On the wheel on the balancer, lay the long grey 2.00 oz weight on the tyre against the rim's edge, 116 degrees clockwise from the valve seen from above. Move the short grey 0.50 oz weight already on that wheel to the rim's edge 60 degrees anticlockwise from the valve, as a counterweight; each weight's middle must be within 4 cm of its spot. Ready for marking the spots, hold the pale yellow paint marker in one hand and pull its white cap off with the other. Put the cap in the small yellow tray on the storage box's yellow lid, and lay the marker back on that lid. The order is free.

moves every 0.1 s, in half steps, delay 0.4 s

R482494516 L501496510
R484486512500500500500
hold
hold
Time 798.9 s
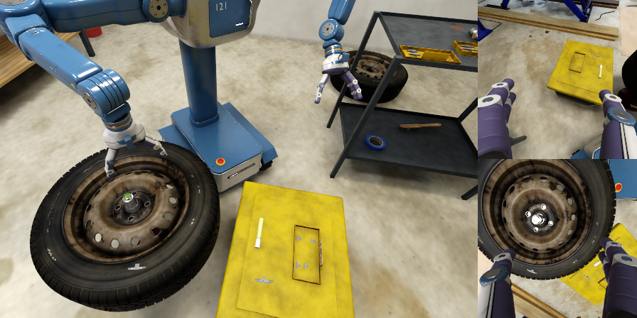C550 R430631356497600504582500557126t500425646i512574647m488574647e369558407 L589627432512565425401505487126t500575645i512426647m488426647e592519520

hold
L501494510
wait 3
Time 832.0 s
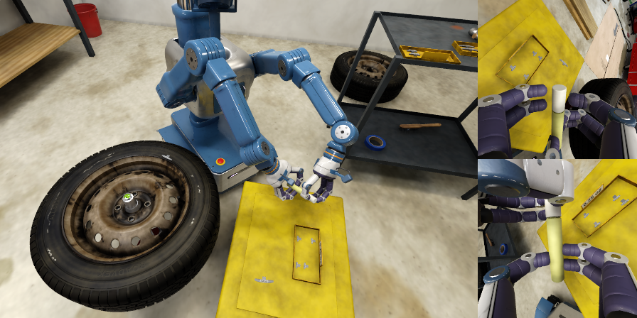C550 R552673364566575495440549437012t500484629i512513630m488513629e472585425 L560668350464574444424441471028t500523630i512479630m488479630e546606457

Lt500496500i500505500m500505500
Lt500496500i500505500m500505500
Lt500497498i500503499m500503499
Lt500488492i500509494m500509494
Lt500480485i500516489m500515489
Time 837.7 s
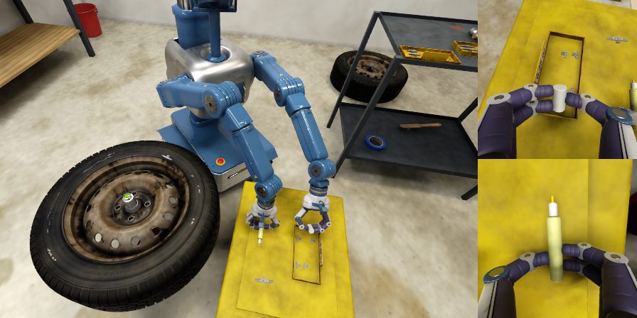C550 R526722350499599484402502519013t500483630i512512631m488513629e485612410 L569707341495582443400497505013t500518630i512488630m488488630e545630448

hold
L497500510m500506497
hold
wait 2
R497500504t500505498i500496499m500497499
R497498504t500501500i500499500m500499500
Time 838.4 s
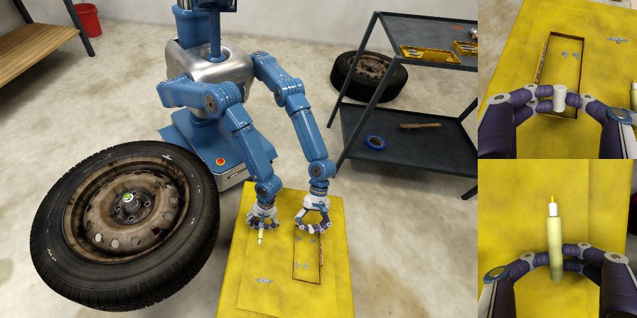C550 R526722350499599484402502519013t500483630i512512631m488513629e485612410 L569707341495582443400497505013t500518630i512488630m488488630e546630448

Rt500498500i500502500m500502500
Rt500496500i500504500m500504500
Rt500492500i500509499m500508500
Rt500492500i500510499m500508500
R500496502i500506499m500506501
R500490502t500496499i500502500m500505501
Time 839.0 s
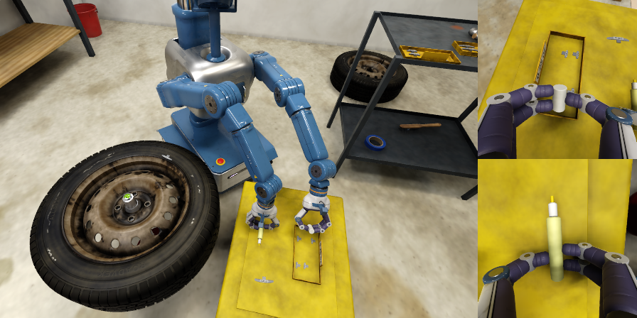C550 R526722350499599484402502519015t500482630i512514632m488514630e485612410 L569707341495582443400497505013t500518630i512488630m488488630e546630448

R498480502t500501499m500502501
R498470502t500503499m500500501
R498462502
R500458502t500502500
R499466504
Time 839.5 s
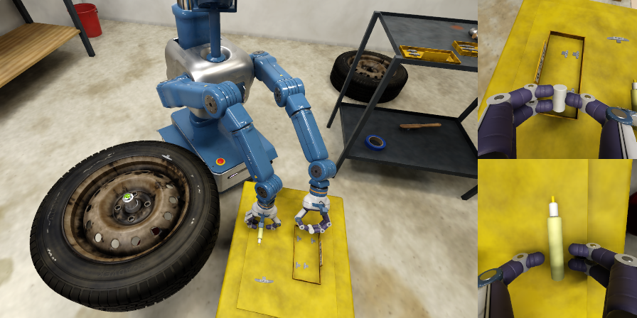C550 R526722350499599484402502519032t500473630i512523630m488523630e485612410 L569707341495582443400497505013t500518630i512488630m488488630e546630448

R499476504
R498488502
R498494502
hold
hold
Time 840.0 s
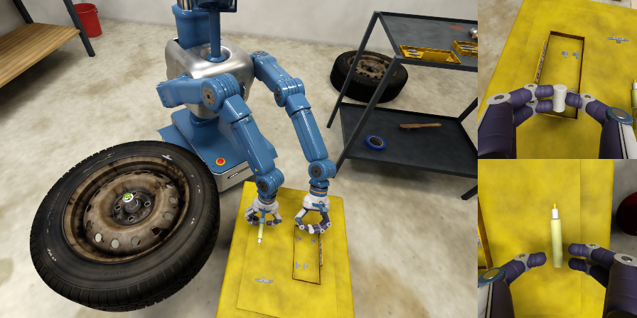C550 R526713350499599484402502519029t500476629i512523631m488523631e483606412 L569707341495582443400497505013t500518630i512488630m488488630e546630448

L495500509500502500500
L495508509500504498500
L497520510498504498500
L497526508499506496500
L497528508499506496500
L497528510499504496500
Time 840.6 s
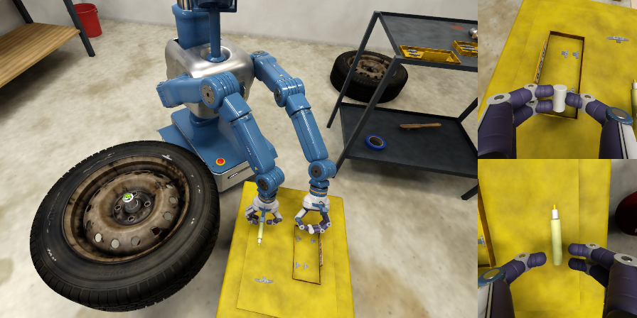C550 R525711350499599484402502519029t500476629i512523631m488523631e483605413 L569707341494582443400497506013t500518630i512488630m488488630e546630448

L496522512
L494514511
L494506511t500490494m500506498
L495502509
hold
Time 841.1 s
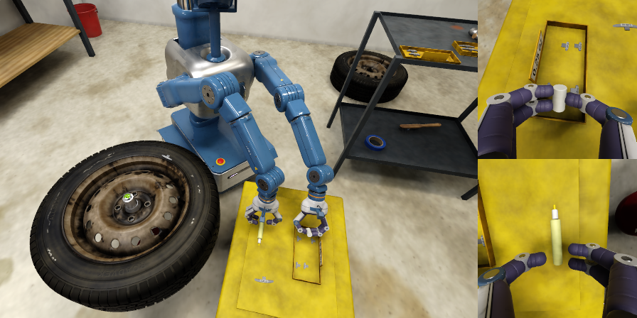C550 R526711350499599484402502519029t500476629i512523631m488523631e483605413 L569716341495582443401501510013t500518630i512488630m488488630e547637447

L496498512
L496496512500502500500
hold
hold
hold
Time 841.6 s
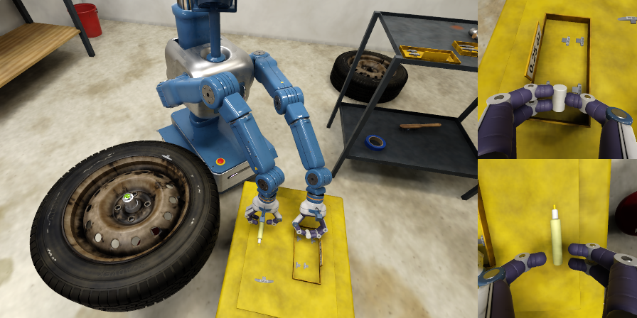C550 R526711350499599484402502519029t500476629i512523631m488523631e483605413 L569718341495582443401501510013t500518630i512488630m488488631e547639447

hold
L494494511
hold
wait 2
L494494511t500495497i500504498m500504498
Lt500501500i500501500m500501500
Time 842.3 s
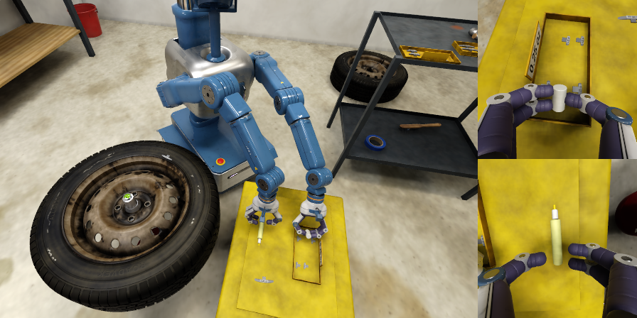C550 R526711350499599484402502519029t500476629i512523631m488523631e483605413 L570718341494582443401501511013t500518630i512488630m488487631e547639447

L494494511t500502500i500498500m500498500
Lt500504500i500496500m500495500
Lt500505500i500492500m500492500
Lt500504499i500493500
L494492511t500500499m500496500
L496488512i500498500
